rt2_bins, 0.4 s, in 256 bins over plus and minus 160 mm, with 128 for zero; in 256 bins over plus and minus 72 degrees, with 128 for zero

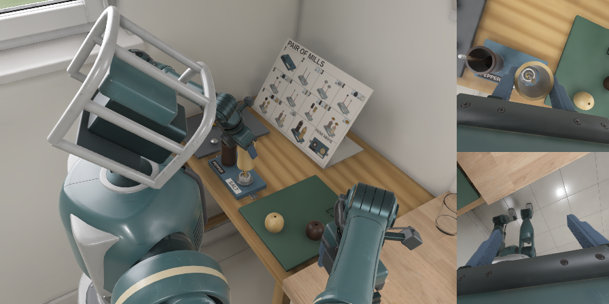R 333 -250 325, 0 0 -100, 0 -100 0, 110. L 384 329 152, 41 14 -90, 34 -94 1, 52. Base. Camera 15 -558 977, 25 71 -66, 95 -32 2

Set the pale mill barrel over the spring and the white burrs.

0 128 128 128 128 128 128 0 128 128 87 128 128 128 157 128 128 128
